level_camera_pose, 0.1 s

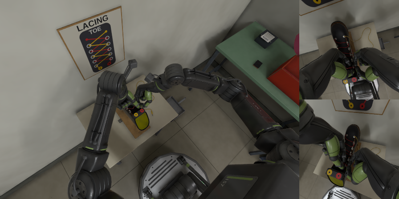R 21 623 255, -23 74 -63, -58 41 70, 0, tips 18 38 106, 19 51 108, 6 44 68, -10 41 60, -21 40 55. L 1 603 250, 64 74 -23, 58 -66 -48, 5, tips 15 -32 124, 15 -61 125, 6 -43 74, -10 -41 66, -22 -39 59. Base. Camera 800, 10 90 42, 99 -11 0
R505656314477574437442541570000t500500500i500500500m500500500r500500500l500500500 L500651312564574477558434452005t500500500i500500500m500500500r500500500l500500500 B500500500

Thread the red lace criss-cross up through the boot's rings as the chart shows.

R506656314t500502499i501497498l501500501 L500651312564574477558434452006i500499501m499499501r500501500l500499499
